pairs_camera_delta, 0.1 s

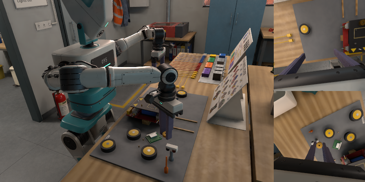R 116 171 775, 6 89 45, -51 -36 78, 26. L 138 -103 1237, 5 89 46, -44 43 -79, 128. Base. Camera 658, -5 -89 -46

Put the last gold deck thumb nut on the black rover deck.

R: position x=-11 y=-14 z=+30 rotation rx=-0.6 ry=-13.1 rz=-6.2 grip=-26 | L: position x=+0 y=+0 z=+0 | base forward=+0 left=+0 turn_left=+0.0
